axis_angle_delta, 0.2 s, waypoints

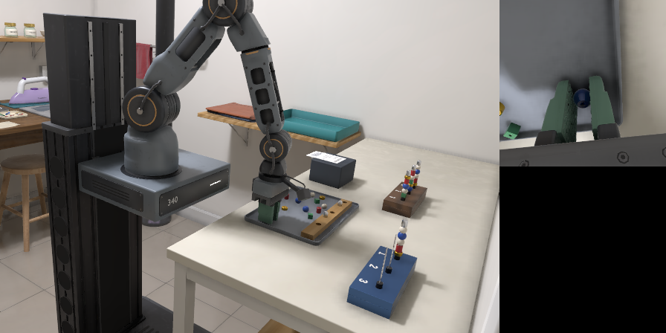R 364 108 18, -1 0 -100, -1 -100 0, 17. Base. Camera 829 -760 477, -50 81 -32, 84 54 8

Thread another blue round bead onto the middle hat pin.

position: 0.1 0.0 1.4; rotation: 0.41 -0.91 0.04 0.1; gripper: 1.1
base: 0.0 0.0 0.0
